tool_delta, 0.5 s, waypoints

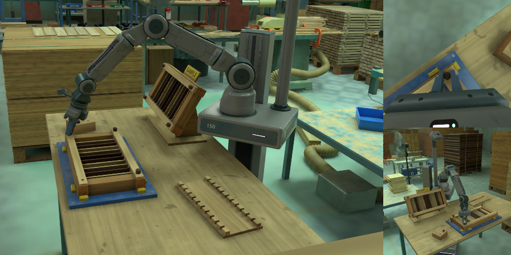R -471 671 1687, -35 94 6, 18 0 98, 16. Base. Camera 754, 1 35 94, 100 -4 0

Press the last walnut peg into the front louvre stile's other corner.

R502500494500500500518 B500500500
